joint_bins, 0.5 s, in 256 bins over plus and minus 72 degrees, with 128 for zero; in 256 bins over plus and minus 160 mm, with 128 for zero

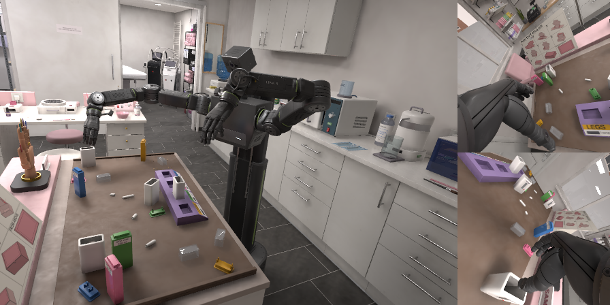R joints 106 70 -113 64 132 -62 -82, 557 -487 988, 19 -11 -98, 50 87 0, 54, tips 12 6 104, 18 72 105, 3 72 105, -10 73 102, -23 75 92. L joints 141 47 -120 104 95 -69 54, 533 198 1184, 0 0 -100, -100 0 0, 81, tips 13 10 103, 18 -89 104, 3 -90 105, -11 -90 102, -24 -88 86. Torso joints 703. Base. Camera 1205 694 1452, -79 -50 -35, -57 82 10

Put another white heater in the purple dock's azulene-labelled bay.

119 121 133 106 135 117 109 170 128 128 128 128 128 128 128 128 128 128 128 128 128 128 128 128 128 128 128 128 128 128 255 128 128 128 128 128 128 128 128 128 128 128 128 128 128 128 128 128 128 128
